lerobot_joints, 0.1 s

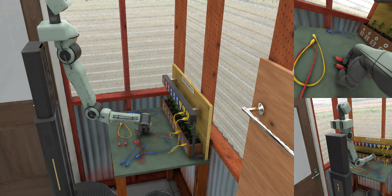R joints 20 10 79 41 -96 -67, 489 2 3, -29 19 -94, 56 83 0, 11, tips 22 35 129, 23 78 131, 8 53 89, -13 49 79. Torso joints 785. Base. Camera 235 -1622 1121, 17 88 -45, 98 -20 -2
{"j1.pos": 20.0, "j2.pos": 10.1, "j3.pos": 79.0, "j4.pos": 40.7, "j5.pos": -96.3, "j6.pos": -67.5, "grip.pos": 10, "thumb_x.pos": 22.1, "thumb_y.pos": 34.9, "thumb_z.pos": 128.8, "index_x.pos": 23.4, "index_y.pos": 78.3, "index_z.pos": 130.7, "middle_x.pos": 7.8, "middle_y.pos": 52.6, "middle_z.pos": 89.3, "ring_x.pos": -13.5, "ring_y.pos": 48.7, "ring_z.pos": 79.5, "t1.pos": 785.1, "forward.pos": 0.0, "left.pos": 0.0, "turn_left.pos": 0.0}

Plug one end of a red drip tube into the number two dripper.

{"j1.pos": 20.0, "j2.pos": 10.0, "j3.pos": 79.1, "j4.pos": 40.7, "j5.pos": -96.5, "j6.pos": -67.4, "grip.pos": 9, "thumb_x.pos": 22.1, "thumb_y.pos": 35.1, "thumb_z.pos": 128.8, "index_x.pos": 23.4, "index_y.pos": 78.3, "index_z.pos": 130.8, "middle_x.pos": 7.4, "middle_y.pos": 52.3, "middle_z.pos": 89.2, "ring_x.pos": -13.5, "ring_y.pos": 48.7, "ring_z.pos": 79.6, "t1.pos": 785.1, "forward.pos": 0.1, "left.pos": 0.0, "turn_left.pos": 0.0}
